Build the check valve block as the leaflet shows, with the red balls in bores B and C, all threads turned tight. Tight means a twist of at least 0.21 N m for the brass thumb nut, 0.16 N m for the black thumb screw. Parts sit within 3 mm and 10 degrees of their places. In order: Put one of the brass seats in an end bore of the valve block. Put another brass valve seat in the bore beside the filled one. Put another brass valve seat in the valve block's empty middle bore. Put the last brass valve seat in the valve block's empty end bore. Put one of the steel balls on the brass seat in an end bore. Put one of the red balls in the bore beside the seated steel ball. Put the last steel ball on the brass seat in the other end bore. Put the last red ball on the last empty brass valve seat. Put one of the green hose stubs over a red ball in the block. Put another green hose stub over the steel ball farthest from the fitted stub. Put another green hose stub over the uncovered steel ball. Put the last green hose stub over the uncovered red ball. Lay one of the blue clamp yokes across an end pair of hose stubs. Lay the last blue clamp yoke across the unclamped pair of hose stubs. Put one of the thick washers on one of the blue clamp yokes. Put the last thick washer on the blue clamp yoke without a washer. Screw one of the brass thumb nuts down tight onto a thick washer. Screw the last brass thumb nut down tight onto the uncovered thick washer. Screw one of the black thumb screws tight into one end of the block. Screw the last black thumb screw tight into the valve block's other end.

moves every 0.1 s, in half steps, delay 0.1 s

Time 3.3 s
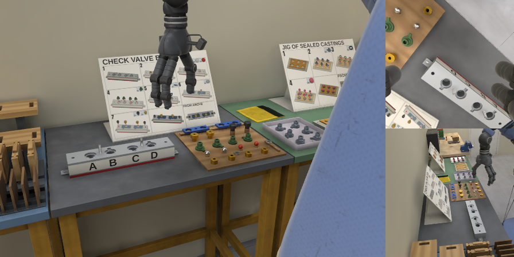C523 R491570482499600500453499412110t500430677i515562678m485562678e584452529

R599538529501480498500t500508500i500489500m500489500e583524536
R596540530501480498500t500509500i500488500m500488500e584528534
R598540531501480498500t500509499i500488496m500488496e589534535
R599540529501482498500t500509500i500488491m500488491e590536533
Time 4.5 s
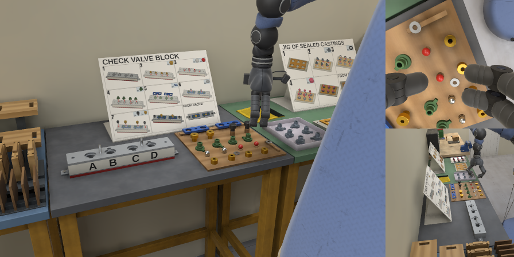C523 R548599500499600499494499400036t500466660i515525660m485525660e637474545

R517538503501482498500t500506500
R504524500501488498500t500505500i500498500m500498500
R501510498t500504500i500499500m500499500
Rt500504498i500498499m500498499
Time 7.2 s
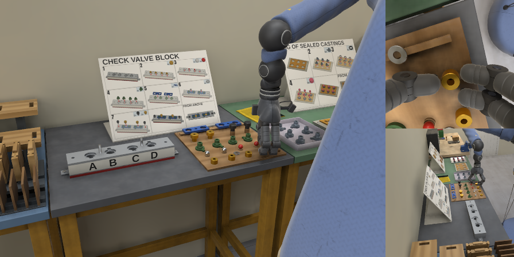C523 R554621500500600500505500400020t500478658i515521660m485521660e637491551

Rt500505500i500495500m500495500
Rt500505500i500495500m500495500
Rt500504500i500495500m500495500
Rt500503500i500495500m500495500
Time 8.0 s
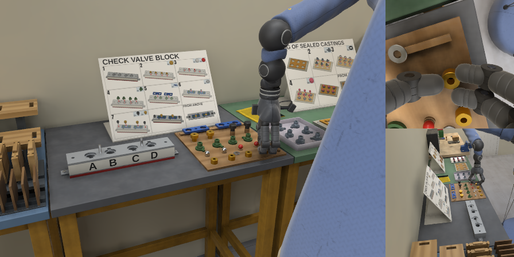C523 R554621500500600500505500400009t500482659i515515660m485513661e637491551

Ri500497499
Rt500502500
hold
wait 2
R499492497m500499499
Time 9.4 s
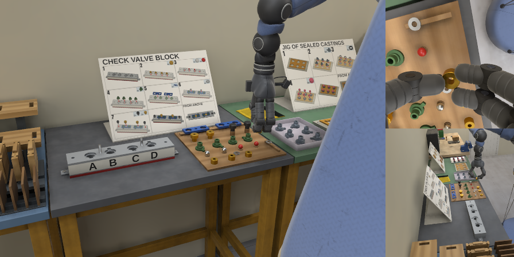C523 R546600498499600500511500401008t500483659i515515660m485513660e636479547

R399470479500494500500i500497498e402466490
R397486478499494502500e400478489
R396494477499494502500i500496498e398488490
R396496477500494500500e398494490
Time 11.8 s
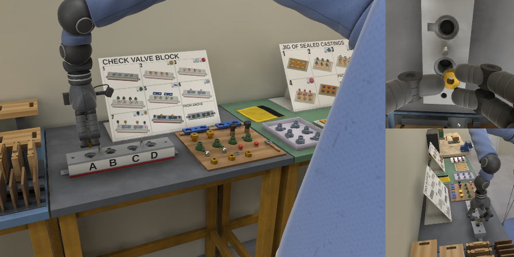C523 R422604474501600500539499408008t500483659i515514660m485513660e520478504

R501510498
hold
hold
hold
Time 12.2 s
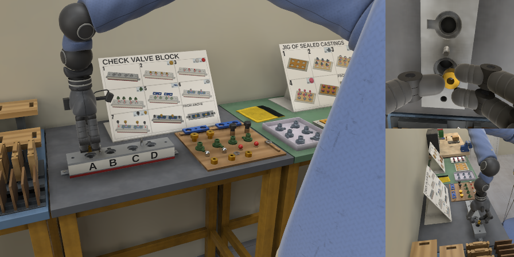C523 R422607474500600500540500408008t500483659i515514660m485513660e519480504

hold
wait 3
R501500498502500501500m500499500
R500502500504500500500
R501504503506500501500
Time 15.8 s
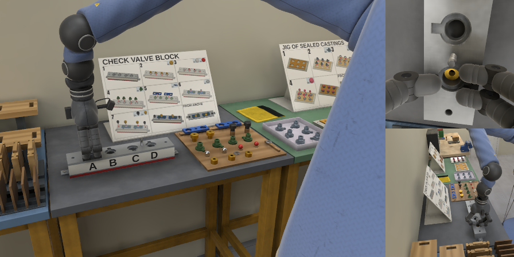C523 R422612476499600507540507409017t500479659i515519661m485519661e517481503

R548456505497508501500i500501500m500501499
R579466511497508498500i500500499
R599480513497508498500e568480555
R607488515497508498500e576484560
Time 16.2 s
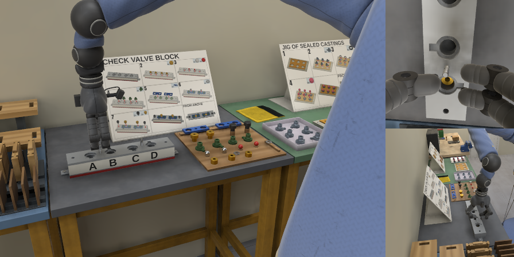C523 R431604477499600505536505407020t500478659i515521661m485521661e526475509

R608492513495508497500e578494561
R608498513495508497500e579500559
R608500516497508498500e581498556
R607498515497508498500e583500552
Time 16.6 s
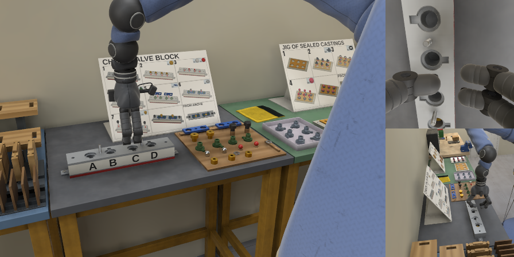C523 R457603481499600503530503405020t500478659i515521660m485521660e548472525

R609498514497510498500e587502550
R609498514498510496500e585500544
R609498514498508496500e586502543
R608498513499508497500e588504539
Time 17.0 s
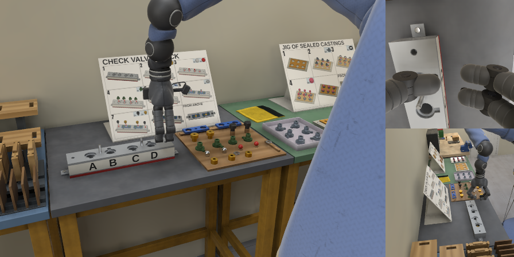C523 R477603484499600501524501403020t500478659i515521660m485521660e563471532

R608498513499508497500e592504537
R608498513499508497500e594506533
R608498513499508497500e598506531
R609498514501508498500e601510528
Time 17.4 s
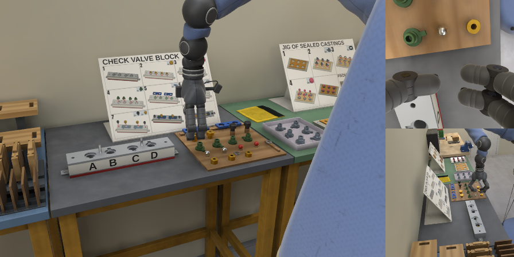C523 R500603488500600500519501402020t500478659i515521660m485521660e583471540

R607498515501508498500e603510525
R607502515499508497500e607514522
R603508513499508497500e605520518
R593516512501510498500e593530519
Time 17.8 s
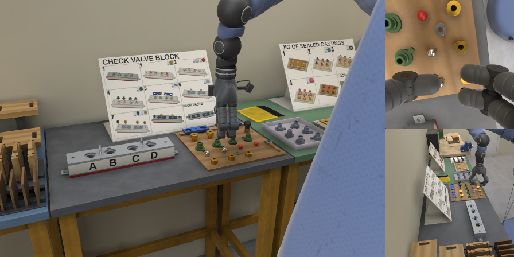C523 R523603491499600500513501401020t500478659i515521660m485521660e605473545

R576524509501508498500e574532515
R550530506499508497500e546528512
R529532503501508498500
R512522500
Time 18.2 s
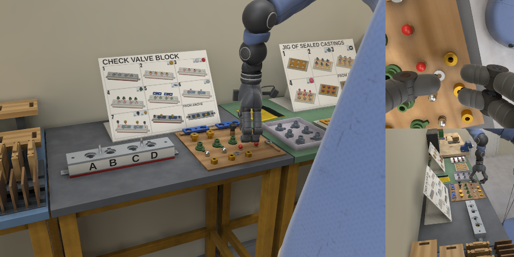C523 R539608494500600500507500400020t500478659i515521660m485521660e620478548

R504510498
R500500496500500500500
hold
hold
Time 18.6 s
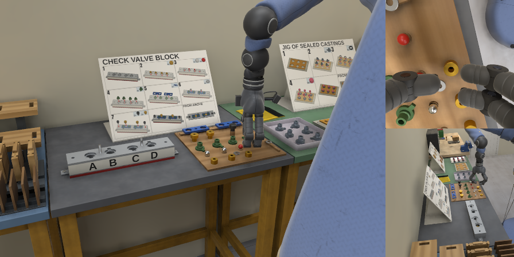C523 R541612494500600501504501400020t500478659i515521660m485521660e620481549

hold
hold
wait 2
R499520497
R499542497
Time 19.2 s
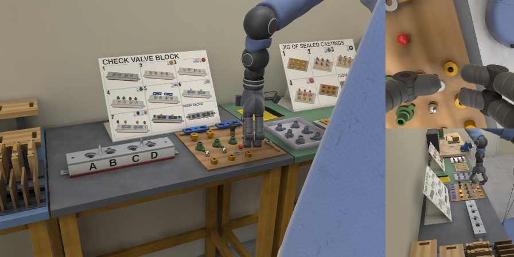C523 R541612494500600500504500400020t500478659i515521660m485521660e620481549

R500544500
R500530500t500504500i500496500m500495500
R500514496t500505500i500495500
R500502496500500500500m500495500
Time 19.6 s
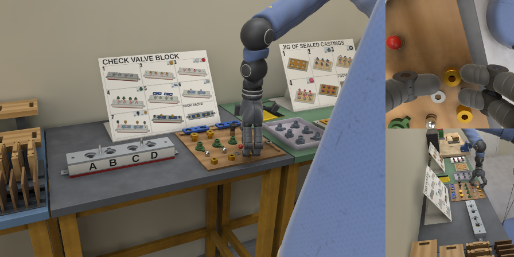C523 R541620494500600500504500400016t500480659i515519660m485519660e617487551

Rt500504500i500495500m500494500
Rt500503500i500495500m500495500
Rt500503500i500495500m500494500
Rt500500499i500499499m500499499
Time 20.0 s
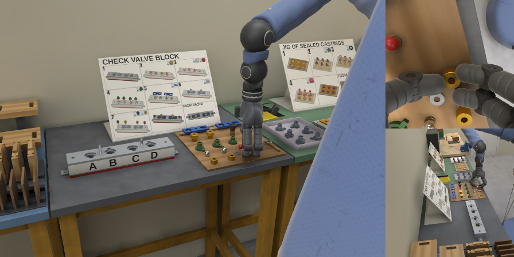C523 R541620494500600500505500400008t500483659i515515660m485513661e617487551

Rt500501498i500498498m500498498
Rt500503498i500498498
Rt500502499
hold
R499496497e505498499
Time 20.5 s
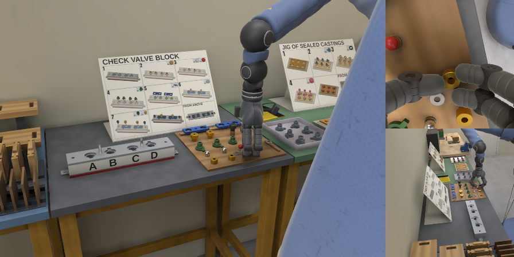C523 R541620494500600500505500400008t500483659i515515660m485513660e617487551

R499490497e508494498
R499482497e513492498
R496466495500498500500e516484496
R489450496500494500500e512474491
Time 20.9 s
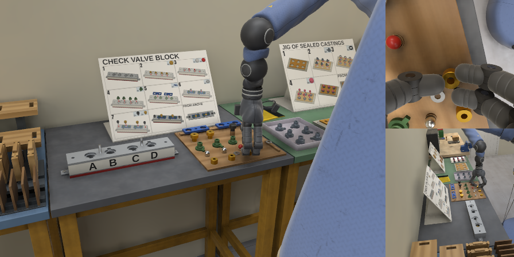C523 R540618494500600500505500400008t500483659i515515660m485513660e618485550

R469440494500492500500e495462485
R446438490500492500500
R422450487501492498500
R407464486500490500500
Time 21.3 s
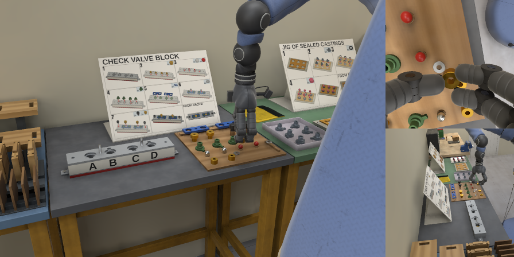C523 R532607493500600500510500401008t500483659i515515660m485513660e615477547

R398480485498490499500e412484484
R398490485500492500500e409488482
R398494485500492500500e409494482
R399496483501492503500e411504482
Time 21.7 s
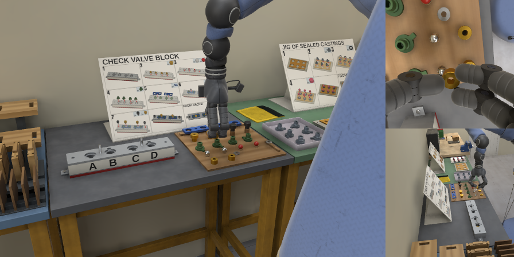C523 R511603491501600500517500401008t500483659i515515660m485513660e595472543

R398498485501492503500e415504479
R396498484501492503500e415502475
R396498484499492502500
R398498485502492501500
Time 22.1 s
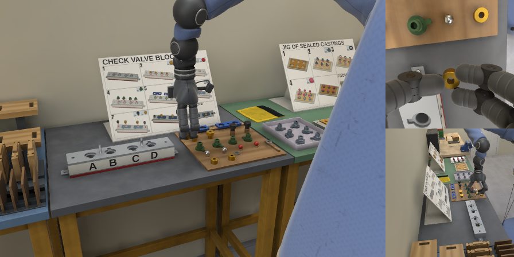C523 R489603488501600500523499403008t500483659i515515660m485513660e575471538

R398498485502492501500
R396496484501492503500t500503498m500498499e420508463
R398498485501492503500e422508462
R398498485501492503500e423510461
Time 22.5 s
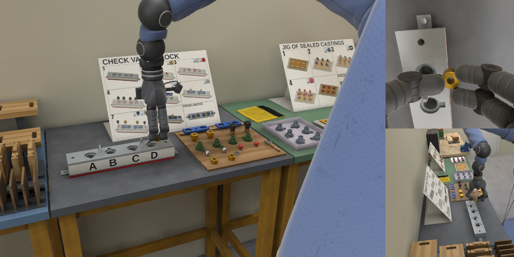C523 R467603486501600500528499404008t500483659i515515660m485513660e557473530

R398500485501492503500e423514458
R398504485501492503500e424520456
R409510485501492503500e430522457
R425514487501492503500
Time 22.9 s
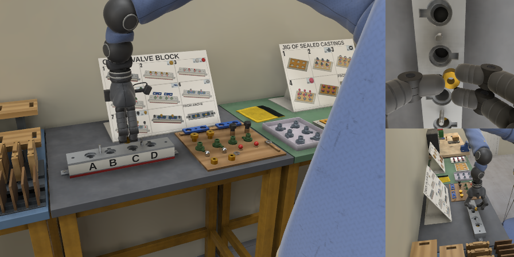C523 R443605483501600499535499406008t500483659i515515660m485513660e536476518

R448518491502490501500
R468520495502492501500
R486516497
R497510498501498503500t500501499
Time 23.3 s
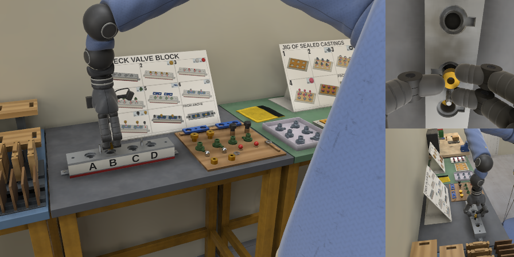C523 R435609482501600500539499408008t500483659i515515660m485513660e530478514

hold
hold
Rt500502499m500499499
hold
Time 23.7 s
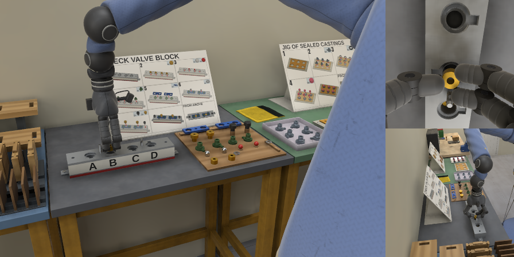C523 R435610482500600500540500408008t500483659i515515660m485513660e529479514

hold
hold
hold
hold
R502500497503500499500
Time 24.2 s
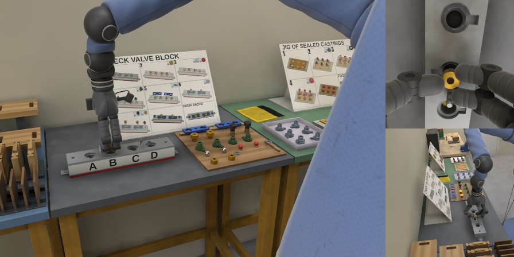C523 R435610482500600500540500408008t500483659i515515660m485513660e529479514

R502502497508500498500
R502504497508500498500
R500506496505500499500
R500508496
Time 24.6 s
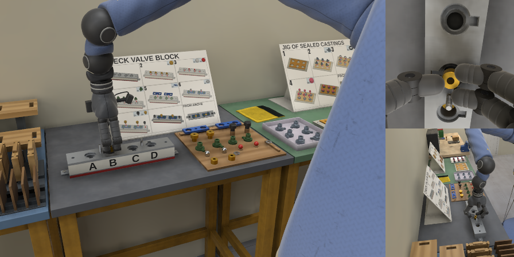C523 R435611482501600504540503408008t500483659i515515660m485513660e527479512

R499510497503500499500
R501508498
hold
hold
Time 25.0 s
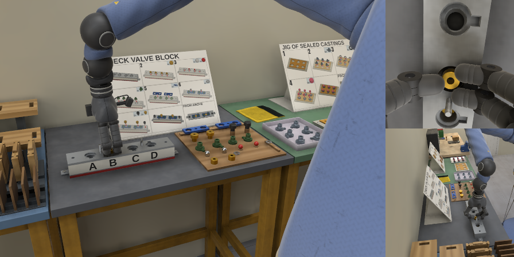C523 R435613482502600505540504409008t500483659i515515660m485513660e526480511

Ri500499499m500499500
Rt500501500i500499500
Rt500499500i500501500m500501500
Rt500498500i500502500m500502500
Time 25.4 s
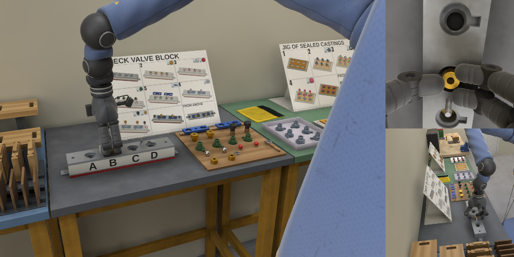C523 R435613482502600505540504409008t500483659i515515660m485513660e526480511

Rt500496500i500504500m500504500
Rt500498500m500505500
hold
hold
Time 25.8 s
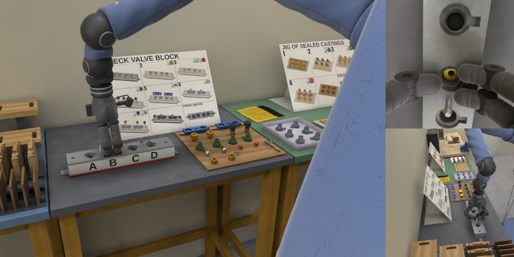C523 R435613482502600505540504409015t500480659i515518660m485517660e526480511

hold
hold
R502482497499504502500
R508466498497508501500t500498500i500502500m500502500
R534458501497510501500
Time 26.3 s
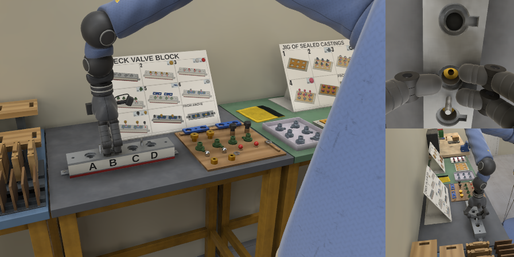C523 R436610482501600504538503407016t500480659i515519660m485519660e528479513

R564464502497510501500e550478533
R589474505497510501500e568478546
R605482505498510499500e579484552
R612490506498510499500e584494555
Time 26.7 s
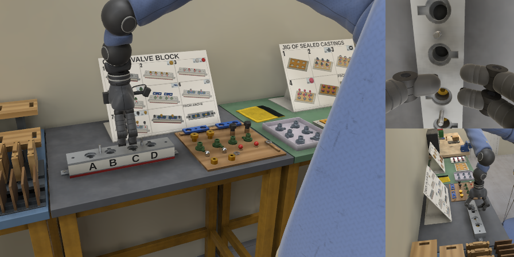C523 R450604483501600503531503405019t500478659i515520660m485520660e538474519

R612496506498510499500e583498552
R612498506497510498500e587500552
R613498505497510498500e591502550
R614498506497510498500e593504547
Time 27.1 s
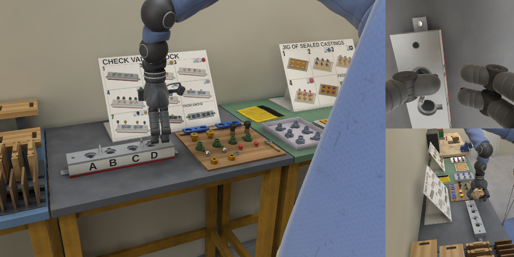C523 R474604484500600501524501403020t500478659i515520660m485520660e557472530

R614498506498510499500e595504543
R613498505498510499500e594504538
R612498506499510497500e594506533
R612500506499510497500e596508530
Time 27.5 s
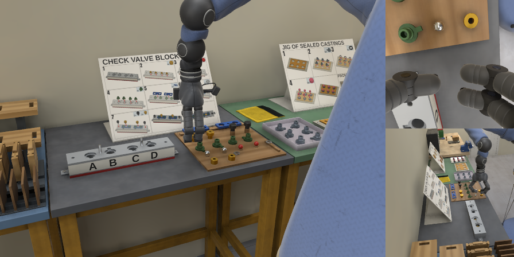C523 R498604486499600500517500401020t500478659i515520660m485520660e577472539

R610506505499510497500e595512527
R601512505499510497500e587516525
R584518502499510497500
R559524502501510498500
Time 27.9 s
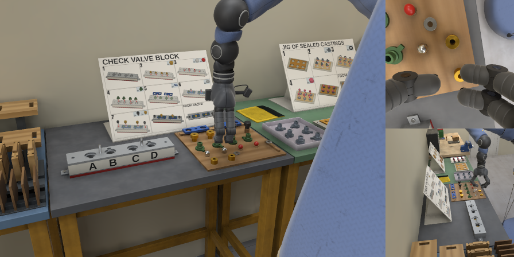C523 R520606487500600500510500400020t500478659i515520660m485520660e597474544

R534528501501510498500
R514520499
R504510498
hold
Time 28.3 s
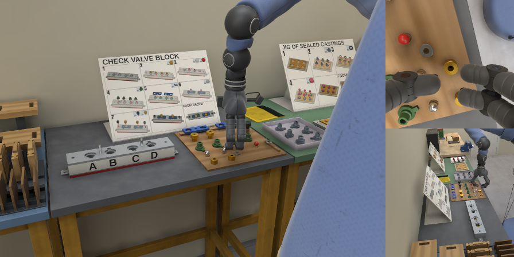C523 R527611488500600500504500400020t500478659i515520660m485520660e603478547

hold
hold
hold
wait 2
R500512496
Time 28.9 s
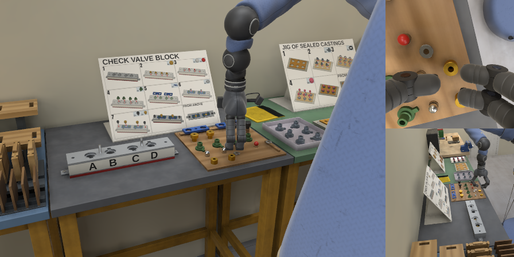C523 R527611488500600500504500400020t500478659i515520660m485520660e603479547

R500526496
R499534497e491526508
R499534497e492526509
R499528497e495524509
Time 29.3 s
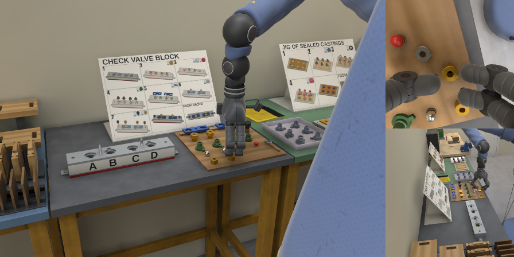C523 R527617488501600500504500400020t500478659i515520660m485520660e601482548

R501518498e501516505
hold
hold
Rt500505500i500496500m500496500
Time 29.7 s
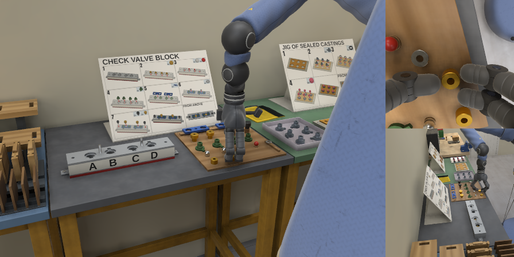C523 R527621488500600500504500400020t500478659i515520660m485520660e599484549

Rt500506500i500495500m500495500
R499498497i500495500m500495500
Rt500504500i500495500m500495500
Rt500498500i500495500m500495500
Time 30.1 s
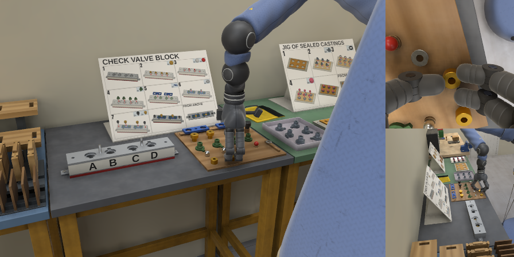C523 R527621488500600500504500400010t500484659i515516660m485516660e599484549

Ri500500499m500495500
Rt500500499i500499499m500500499
Rt500503499i500499499m500500499
Ri500498499
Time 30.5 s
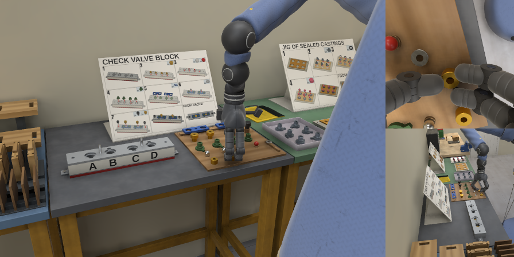C523 R527620488500600500504500400009t500482658i515515660m485512660e599484549

hold
Rt500502499
hold
Rm500499499
Ri500497499
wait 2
R499490497
R499482497500498500500
R498464496500496500500
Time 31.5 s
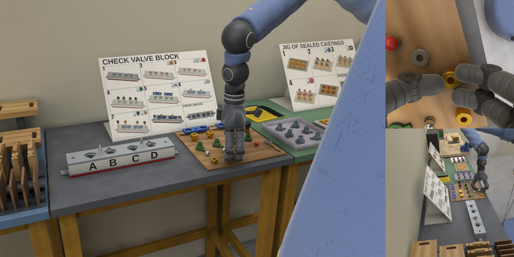C523 R527620488500600500504500400008t500483658i515515660m485513660e600484549

R495446497500492500500i500497498
R483428497500490500500e520456486
R470418496500490500500t500503499e509446480
R445420496500490500500
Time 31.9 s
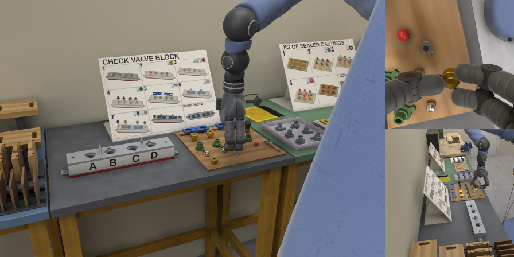C523 R525610488500600500509500400008t500483659i515515660m485513659e602478547

R423430497501490498500
R405450496499490497500
R398470497500490500500t500503498m500498500e426482476
R395486498500490500500e421492478
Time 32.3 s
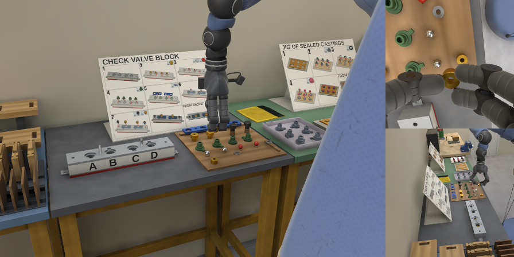C523 R507595488501600500518499402008t500483659i515515660m485513659e589467540

R394492497500490500500e416498477
R391496497501490503500e415504475
R391498497501490503500e416506473
R394500497501490503500e417510471
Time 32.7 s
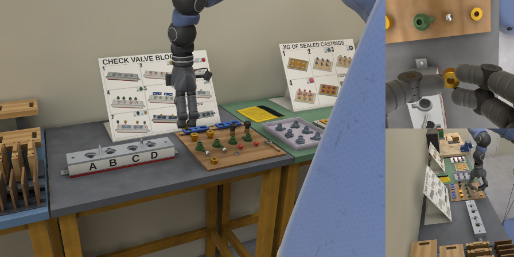C523 R487594488501600499524499403008t500483659i515515660m485513660e575466535

R394504497502490501500e417514468
R395514498502492501500e417520468
R400526498501492503500e418526469
R419540497501490503500
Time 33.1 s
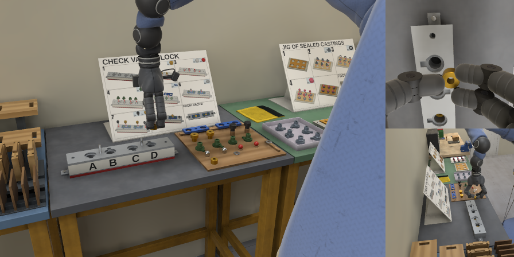C523 R465596488502600499531499405008t500483659i515515660m485513660e556468528

R441550498502490504500
R467550497502490504500
R486540497501490503500
R498526499
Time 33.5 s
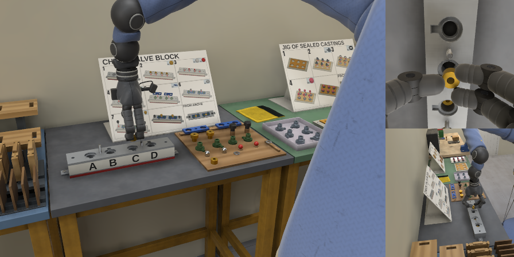C523 R450607488501600500539499408008t500483659i515515660m485513660e543476523

R501512498m500499499
Rt500502499
hold
hold
